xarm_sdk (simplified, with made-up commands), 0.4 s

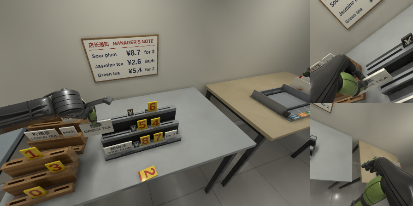R 413 -336 476, 0 0 -100, 100 0 0, 96, tips 15 -12 123, 21 106 124, 4 106 125, -13 107 122, -28 104 102. L 454 329 207, 5 1 -100, -88 -48 -5, 0, tips 15 -36 125, 16 -52 126, 7 -45 65, -10 -42 58, -22 -41 52. Base. Head 9 37. Camera 108 13 611, 79 12 -61, 15 -99 0
right.set_servo_cartesian([412.8, -336.3, 476.0, -179.9, 0.0, 89.9])
right.set_gripper_position(850)
right.move_thumb(14.9, -12.1, 123.1)
right.move_index(21.1, 105.7, 124.2)
right.move_middle(3.9, 106.3, 125.3)
right.move_ring(-12.5, 106.7, 121.6)
right.move_little(-28.2, 104.4, 102.2)
left.set_servo_cartesian([454.4, 329.1, 207.0, -177.4, -0.6, -61.6])
left.set_gripper_position(0)
left.move_thumb(14.9, -36.1, 125.0)
left.move_index(16.5, -52.2, 125.7)
left.move_middle(6.5, -44.6, 64.5)
left.move_ring(-10.3, -42.0, 57.5)
left.move_little(-21.8, -41.1, 52.1)
base.move(0.0, 0.0, 0.0)
head.move(8.6, 37.3)

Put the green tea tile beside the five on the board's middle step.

right.set_servo_cartesian([412.7, -337.5, 475.8, -179.9, -0.1, 89.9])
right.move_thumb(14.9, -12.0, 123.1)
left.set_servo_cartesian([481.7, 265.6, 189.4, -177.4, -0.7, -61.0])
left.move_thumb(16.7, -46.2, 122.0)
left.move_index(17.4, -49.3, 123.7)
left.move_middle(6.5, -44.7, 64.5)
left.move_ring(-10.6, -41.4, 57.4)
left.move_little(-21.2, -40.3, 52.6)
base.move(-0.1, 0.0, 0.0)
